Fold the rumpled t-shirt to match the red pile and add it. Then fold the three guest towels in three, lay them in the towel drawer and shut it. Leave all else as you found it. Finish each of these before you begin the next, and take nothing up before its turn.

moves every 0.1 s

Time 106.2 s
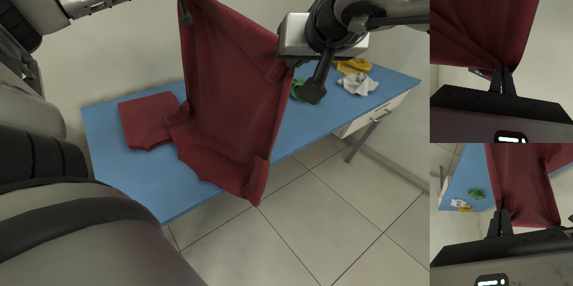C546 R538541346503563577400500504004e583499250 L478521422504529596400500504005e419521327 E542545

R490500490 L491500490 B514500500
R491500490 L492500490 B513500500
R492500490 L492500491 B512500500
R492500491 L491499492 B512500500
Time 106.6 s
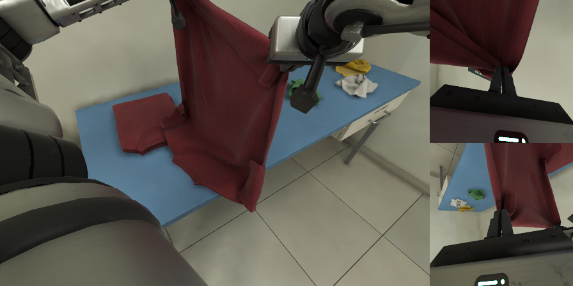C546 R534541342503563577400500504004e583498249 L474522417504529596400500504005e415524325 E542545

R493500492 L493500493 B511500500
R494500493 L494500493 B509500500
R494499494 L494499493 B508500500
R494499494 L494499494 B508500500
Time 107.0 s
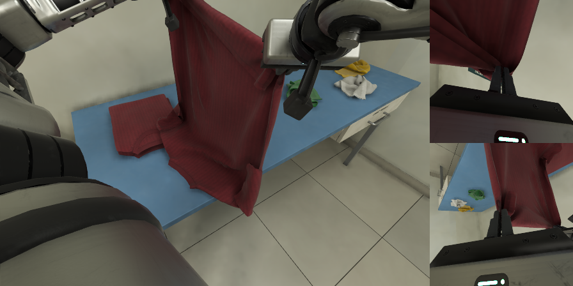C546 R531541338503563577400500504004e583496249 L471521414504529596400500504005e412526323 E542545

R496500495 L496500496 B507500500
R497500496 L497501497 B505500500
R497500497 L497500497 B504500500
R498500497 L497499497
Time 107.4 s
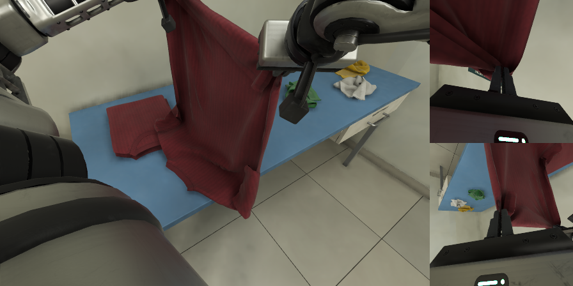C546 R529541337503563577400500504004e582496248 L470522412504529596400500504005e410527321 E542545

R499500499 B502500500
hold
hold
hold
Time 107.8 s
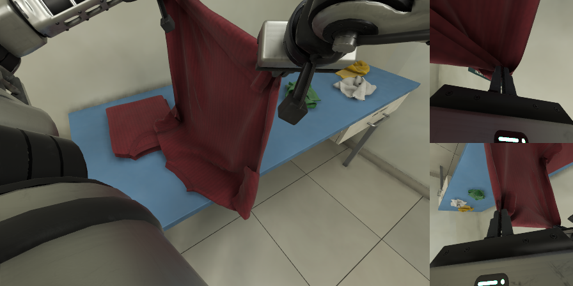C546 R529541336503563577400500504004e582496248 L470522412504529596400500504005e410528321 E542545

hold
R501501501 L501501501
R508509506 L508509506499500500500
R515518510 L515518511497500500500
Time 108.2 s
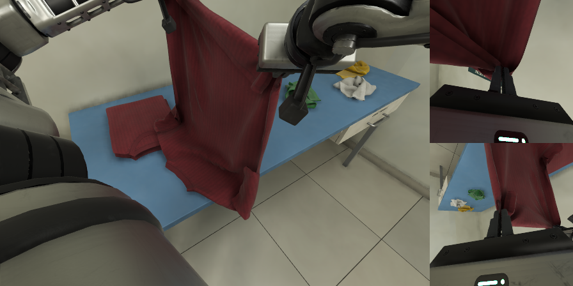C546 R530542338503563577400500504004e583497249 L471523413504530595400501504005e411527322 E542545

R519522513499500500500 L519521513497500500500
R518521513 L518522513497500500500
R517521512 L517521512497500500500
R518521512499500500500 L518521512497500501500
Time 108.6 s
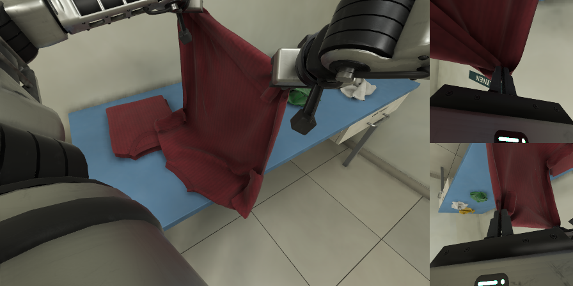C546 R538552343503564577400500504004e586503250 L479533419504534594400501504005e418523327 E542545

R519521513 L518522513497500501500
R518521513 L518522513497500500500
R517521512500500500500 L518521512497500500500
R517521512 L518521512497500500500
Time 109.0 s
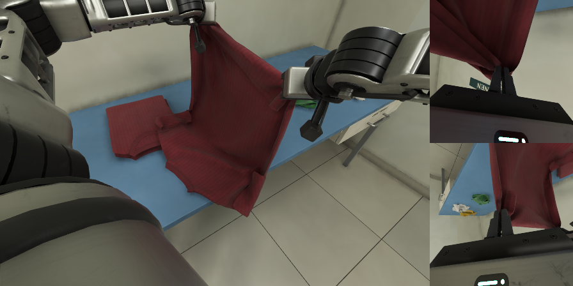C546 R546562349503565576400500504004e587510252 L487542425504539592400500504005e426521332 E542545

R518521512499500500500 L518521513497500500500
R518521512 L517521513497500500500e523496509
R517521513 L517521512497500500500
R517521513 L518521512497500500500
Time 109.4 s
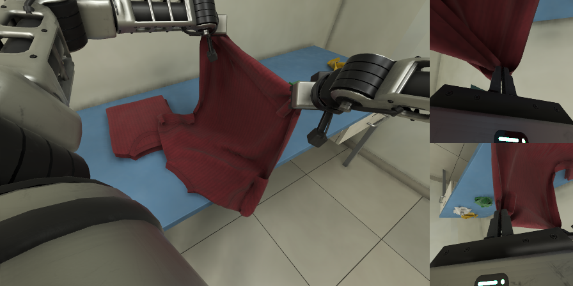C546 R553570354503566575400500504004e588517254 L494551430504543590400500504005e436520336 E542545

R517521512499500500500 L518521513497500500500
R517521512 L518521513497500501500
R518521512 L518521512497500501500
R517519511 L516519511498500500500
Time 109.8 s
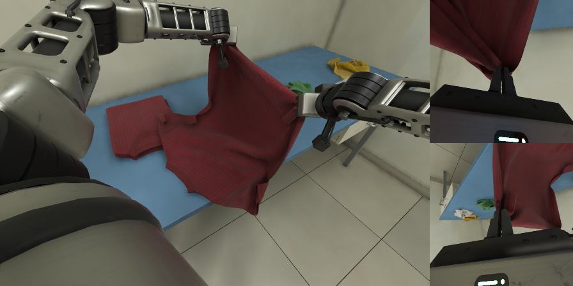C546 R561581361503567574400500504004e587525256 L503562437504548588400500504005e449523340 E542545

R510511507500500500500 L510511507
hold
R500499500
hold
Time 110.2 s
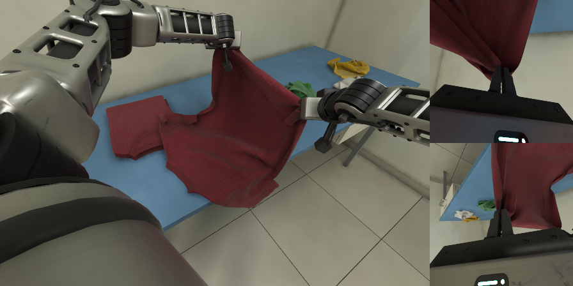C546 R564584363503567574400500504004e586527257 L505565439504548588400500504005e453524341 E542545

hold
hold
hold
hold
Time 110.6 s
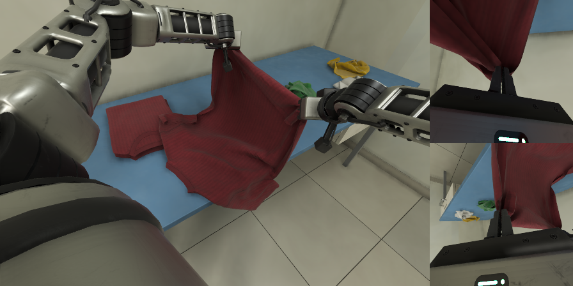C546 R564584363503567574400500504004e586527257 L505565439504548588400500504005e453524341 E542545

hold
hold
hold
hold
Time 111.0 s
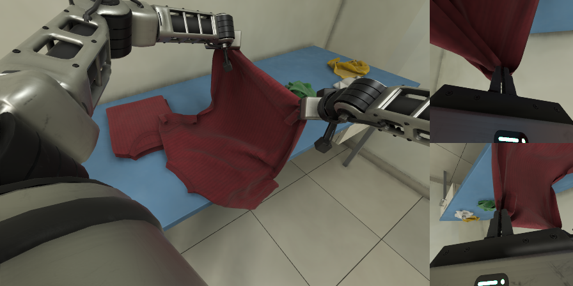C546 R564584363503567574400500504004e586527257 L505565439504548588400500504005e453524341 E542545

hold
hold
hold
hold
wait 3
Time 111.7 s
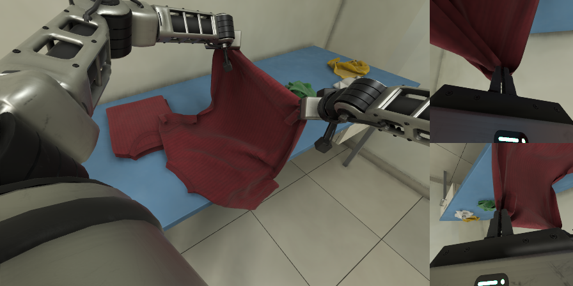C546 R564584363503567574400500504004e586527257 L505565439504548588400500504005e453524341 E542545

R499500499 L499500499
R498500498 L498500498 B502500500
R498500497 L497500498 B504500500
R498500497 L497501497 B505500500
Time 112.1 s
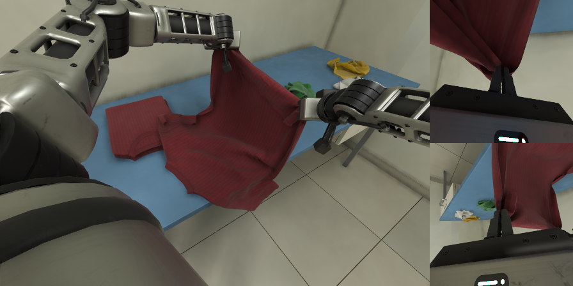C546 R563584362503567574400500504004e586527256 L504565438504548587400500504005e451524340 E542545

R496500496 L496500496 B506500500
R494500494 L494499495 B507500500
R494500493 L494500494 B508500500
R494500493499500500500 L494500493 B510500500
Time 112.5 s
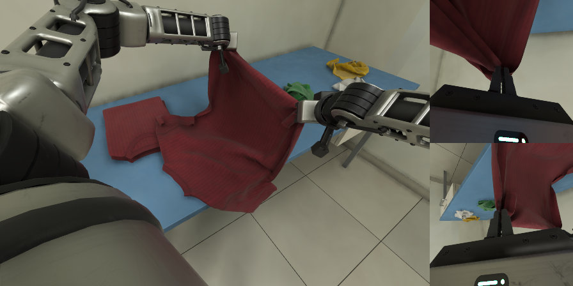C546 R561584359503567574400500504004e587526255 L502565435504548588400500504005e447524340 E542545

R493500492 L493500492 B511500500
R492500491 L492501492 B511500500
R491500490 L492500491 B512500500
R491500490 L491499490 B513500500
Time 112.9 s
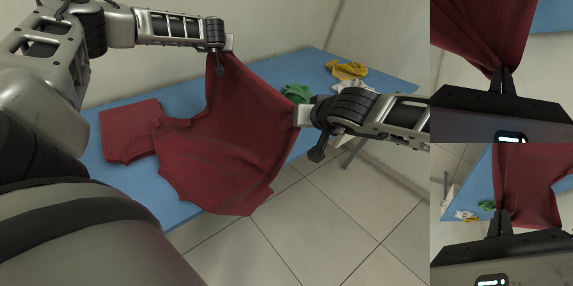C546 R557584355504567574400500505004e588525254 L499565431504548588400500504005e442523338 E542545

R491500490 L490500489 B514500500
R490500489 L490500489 B515500500
R490500488 L489500489 B516500500
R489500488 L489500489 B516500500
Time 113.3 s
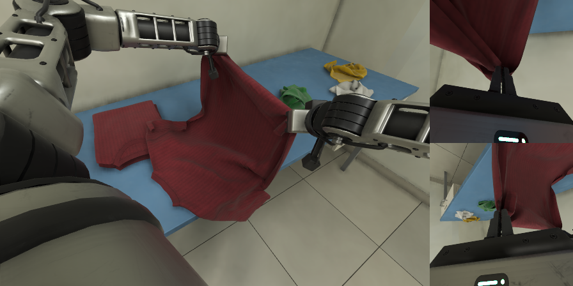C546 R554584351504567574400500504004e590524254 L495565427504548588400500504005e435524337 E542545

R489500488 L489500488 B516500500
R488500488 L489500488 B516500500
R489500488 L489500488 B516500500
R489500488 L489500488 B516500500
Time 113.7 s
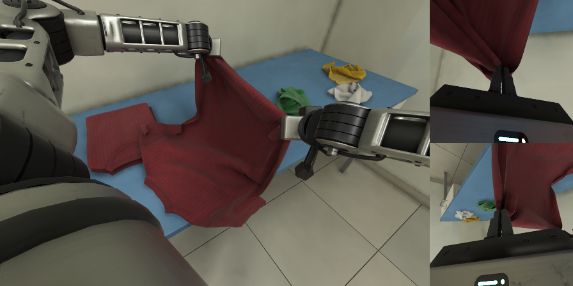C546 R548584344503567574400500505004e590523252 L489565420504548588400500504005e428525333 E542545

R489500488 L489500488 B516500500
R489500488 L489500488 B516500500
R490500488 L489500489 B516500500
R490500488 L490500489 B516500500
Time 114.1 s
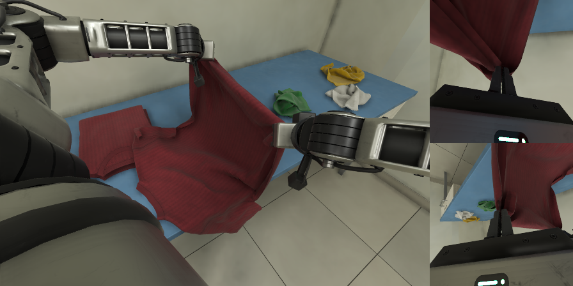C546 R543584339503567574400500505004e591523252 L484565415504548588400500504005e421527329 E542545

R490500489 L490500489 B515500500
R490500490 L490500490 B514500500
R491500490 L491499490 B513500500
R491500490 L492499491 B512500500
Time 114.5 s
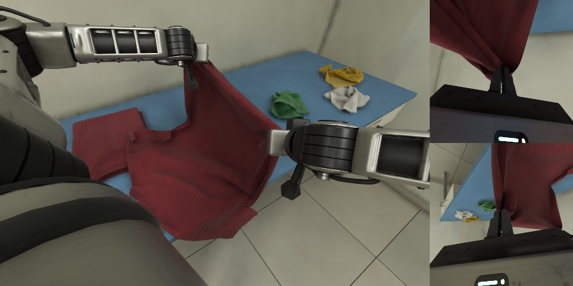C546 R539584334503567574400500504004e591523252 L480565410504548588400500504005e416528326 E542545

R492500491 L492500492 B511500500
R493500492 L493500492 B511500500
R494499493 L494500493 B510500500
R495500494 L494500494 B508500500
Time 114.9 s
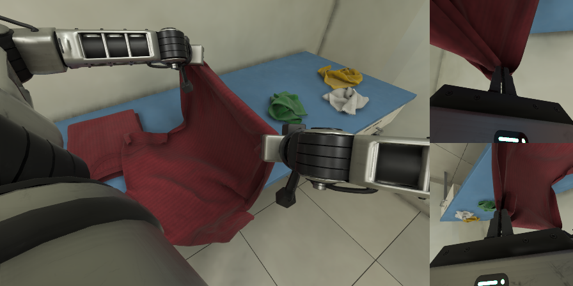C546 R536584331503568574400500504004e591522252 L477565407504548587400500504005e413530323 E542545

R495500495 L495500495 B507500500
R495500495 L495500496 B506500500
R497500497 L497500497 B504500500
R498500498 L498500498 B503500500
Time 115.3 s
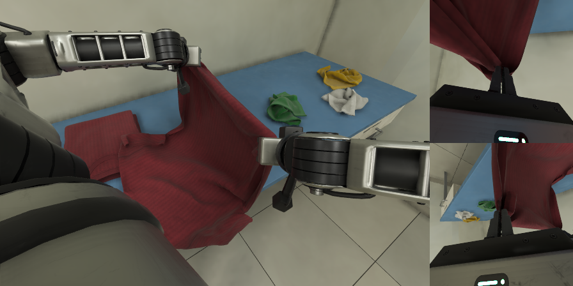C546 R535584329503568574400500504004e590523253 L476565405504548587400500504005e411531322 E542545

hold
R499500499 L499500499
hold
hold
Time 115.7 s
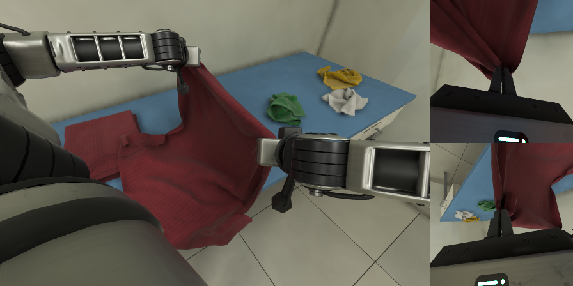C546 R534584329503567574400500504004e591523253 L476565405504548588400500504005e411531322 E542545

hold
hold
hold
R508508505 L508508505498500500500
R515517511499500500500 L515516511497500500500
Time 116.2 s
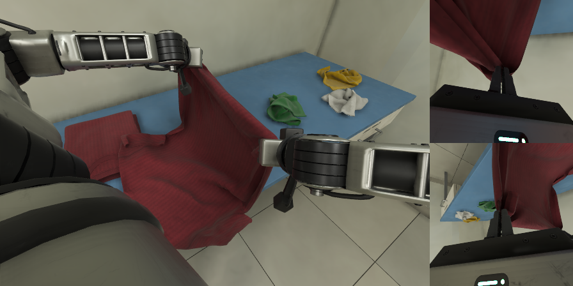C546 R537587331504568573400500505004e591523253 L478567406504550587400500504005e412530323 E542545

R518521514498500500500 L518521514496500501500
R518520513 L518521513496500500500
R517520512499500500500 L517520512496500500500
R518520512499500501500 L518520512496500500500
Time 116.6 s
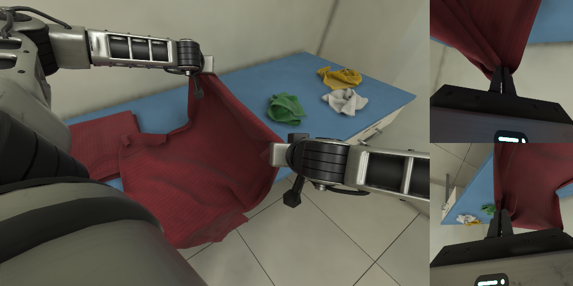C546 R544596337504570572400500505004e592529253 L486576412504555583400500504005e422529330 E542545

R518520513498500501500 L518521513497500500500
R518520513 L517521513497500501500
R517521512499500500500 L517520512496500500500
R517520512499500500500 L517520512496500500500
